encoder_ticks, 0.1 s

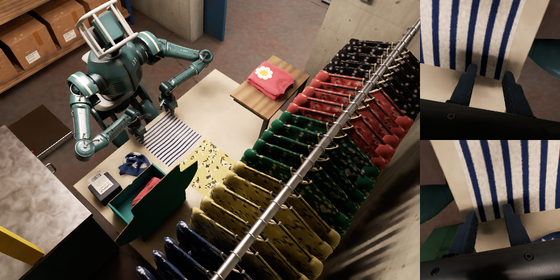R joints 78 39 -102 136 69 -84 9, 270 -112 22, 1 0 -100, 100 1 1, 36. L joints 71 43 -95 138 68 -88 6, 268 128 23, 0 1 -100, -100 -1 0, 36. Torso joints 352. Base. Camera 1176 -589 1501, -34 42 -84, 75 66 3
2935,2495,891,3599,2830,1097,2149,36,2861,2541,966,3613,2818,1042,2114,36,352,0,0,2048

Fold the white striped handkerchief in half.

2934,2495,891,3599,2826,1097,2153,36,2861,2540,966,3609,2818,1043,2111,36,352,0,0,2048
